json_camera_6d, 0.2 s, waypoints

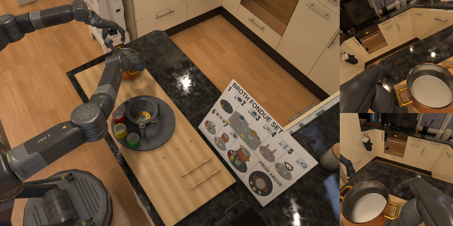R -174 -224 1261, -26 15 95, 83 -46 30, 64, tips 15 7 124, 24 86 126, 6 86 125, -10 41 66, -21 39 60. L -269 -349 1338, 14 70 70, -83 46 -30, 64, tips 15 -8 124, 24 -86 126, 6 -86 126, -10 -41 66, -21 -39 60. Base. Camera 1074, 0 -54 -84
{"right": {"position": [-0.174, -0.224, 1.261], "rotation": [-0.485, -0.874, 0.006, 0.834, -0.461, 0.302], "gripper": 0.064, "thumb": [0.015, 0.007, 0.124], "index": [0.024, 0.086, 0.126], "middle": [0.006, 0.086, 0.125], "ring": [-0.010, 0.041, 0.066], "little": [-0.021, 0.039, 0.060]}, "left": {"position": [-0.269, -0.349, 1.338], "rotation": [0.533, 0.541, -0.651, -0.835, 0.462, -0.300], "gripper": 0.064, "thumb": [0.015, -0.008, 0.124], "index": [0.024, -0.086, 0.126], "middle": [0.006, -0.086, 0.126], "ring": [-0.010, -0.041, 0.066], "little": [-0.021, -0.039, 0.060]}, "base": [0.000, 0.000, 0.000]}

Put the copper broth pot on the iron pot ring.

{"right": {"position": [-0.171, -0.211, 1.280], "rotation": [-0.484, -0.875, 0.005, 0.836, -0.461, 0.298], "gripper": 0.064, "thumb": [0.015, 0.007, 0.124], "index": [0.024, 0.086, 0.126], "middle": [0.006, 0.086, 0.125], "ring": [-0.010, 0.041, 0.066], "little": [-0.021, 0.039, 0.060]}, "left": {"position": [-0.268, -0.336, 1.356], "rotation": [0.535, 0.536, -0.653, -0.833, 0.464, -0.301], "gripper": 0.064, "thumb": [0.014, -0.008, 0.124], "index": [0.024, -0.085, 0.126], "middle": [0.006, -0.086, 0.126], "ring": [-0.010, -0.041, 0.066], "little": [-0.021, -0.039, 0.060]}, "base": [0.000, 0.000, 0.000]}
